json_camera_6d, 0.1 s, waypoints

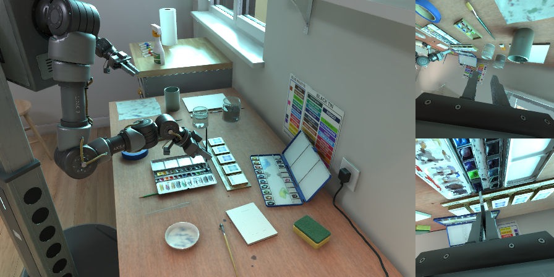R 0 64 1220, 67 50 54, -28 -51 81, 6. L -355 -319 1575, 79 61 -9, 41 -40 82, 26. Base. Camera 786, 0 -85 -53
{"right": {"position": [0.000, 0.064, 1.220], "rotation": [-0.683, 0.703, 0.199, -0.284, -0.506, 0.815], "gripper": 0.006}, "left": {"position": [-0.355, -0.319, 1.575], "rotation": [-0.462, 0.683, 0.566, 0.406, -0.405, 0.819], "gripper": 0.026}, "base": [0.000, 0.000, 0.000]}

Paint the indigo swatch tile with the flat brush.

{"right": {"position": [0.001, 0.067, 1.217], "rotation": [-0.685, 0.701, 0.198, -0.283, -0.507, 0.814], "gripper": 0.000}, "left": {"position": [-0.355, -0.319, 1.575], "rotation": [-0.454, 0.684, 0.570, 0.400, -0.415, 0.817], "gripper": 0.026}, "base": [0.000, 0.000, 0.001]}
